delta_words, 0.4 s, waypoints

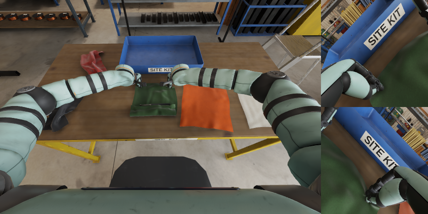R 52 543 469, -7 100 -1, -9 0 100, 0, tips 13 34 105, 18 41 105, 4 40 105. L -119 546 469, 7 100 -1, -8 0 -100, 0, tips 11 -42 101, 17 -37 103, 4 -43 103. Base. Head 0 55. Camera 556, 0 86 52, 100 0 0

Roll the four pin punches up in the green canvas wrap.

R down 3 near 4 tipaway 0t505532483i497480490m501490494 L down 3 near 3 tipaway 0t505479488i498516490m500506497 B500500500
